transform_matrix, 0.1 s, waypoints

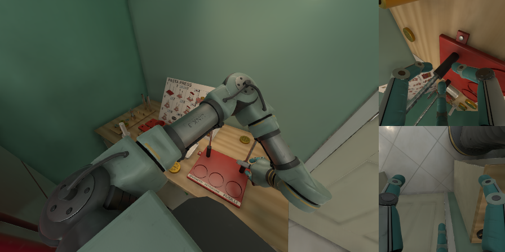R 399 -289 147, 0 0 -100, 37 93 0, 142, tips 0 -82 147, 71 41 147, -71 41 147. L 476 93 80, 44 57 -69, -42 -54 -73, 43, tips 0 30 147, 25 -14 146, -25 -15 147. Base. Head 44 39. Camera 88 57 552, 56 53 -64, 69 -72 0
right matrix: -0.928 0.372 -0.004 0.399 0.372 0.928 -0.001 -0.289 0.003 -0.002 -1.000 0.147; gripper: 0.142; thumb: 0.000 -0.082 0.147; index: 0.071 0.041 0.147; middle: -0.071 0.041 0.147
left matrix: 0.789 -0.423 0.445 0.476 -0.614 -0.542 0.574 0.093 -0.001 -0.726 -0.688 0.080; gripper: 0.043; thumb: 0.000 0.030 0.147; index: 0.025 -0.014 0.146; middle: -0.025 -0.015 0.147
base: 0.000 0.000 0.000
head: 0.761 0.687

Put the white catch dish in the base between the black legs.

right matrix: -0.930 0.367 -0.004 0.399 0.367 0.930 0.000 -0.290 0.004 -0.002 -1.000 0.147
left matrix: 0.789 -0.428 0.442 0.457 -0.615 -0.550 0.565 0.068 0.001 -0.718 -0.696 0.112; index: 0.026 -0.015 0.146; middle: -0.026 -0.015 0.147
head: 0.750 0.689
